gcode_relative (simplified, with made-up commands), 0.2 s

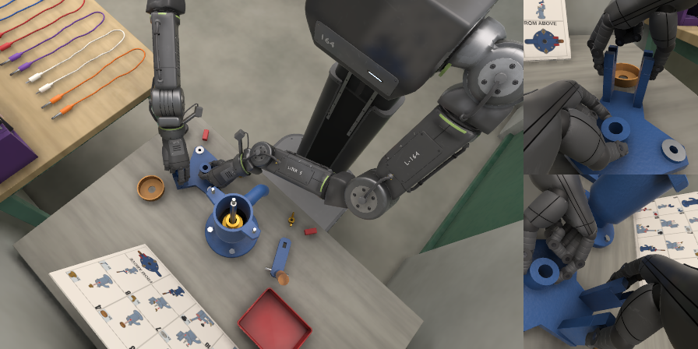R 438 -216 74, 18 -9 -98, 46 89 0, 53, tips 12 7 105, 19 73 105, 4 73 105, -9 36 47, -18 35 43. L 374 -181 31, 2 -69 -72, -100 -4 1, 13, tips 12 -23 104, 12 -60 105, 5 -38 52, -9 -36 47, -18 -35 43. Base. Camera 616 144 962, -34 -20 -92, -68 73 9

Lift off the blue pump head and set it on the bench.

T1 G91 G1 X0.4 Y-0.1 Z-3.3 A0.0 B0.0 C0.0 S38.7
T1 M100 (thumb) -3.9 -22.5 11.5
T1 M100 (index) 1.0 13.9 4.4
T1 M100 (middle) 0.2 13.1 5.1
T2 G91 G1 X-0.8 Y-0.7 Z-3.6 A0.0 B0.0 C0.0 S0.0
T2 M100 (thumb) -4.6 18.8 15.6
T2 M100 (index) -6.5 -19.3 17.4
